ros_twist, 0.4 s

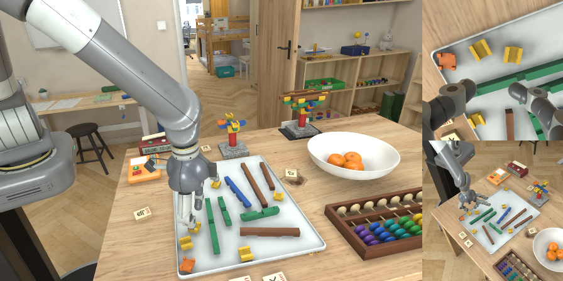R 420 -288 116, 2 4 -100, 63 77 5, 38, tips 0 -31 176, 30 124 157, 0 29 178, -30 124 157. Base. Camera 276 -743 552, 37 81 -45, 89 -44 -7

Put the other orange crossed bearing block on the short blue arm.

twist: {linear: {x: -0.097, y: -0.140, z: -0.087}, angular: {x: -0.01, y: 0.01, z: -0.10}}
gripper: {position: 0.038}
thumb: {thumb_x: 0.000, thumb_y: 0.000, thumb_z: 0.000}
index: {index_x: 0.000, index_y: 0.000, index_z: 0.000}
middle: {middle_x: 0.000, middle_y: 0.000, middle_z: 0.000}
ring: {ring_x: 0.000, ring_y: 0.000, ring_z: 0.000}
cmd_vel: {linear: {x: 0.000, y: 0.000}, angular: {z: 0.000}}
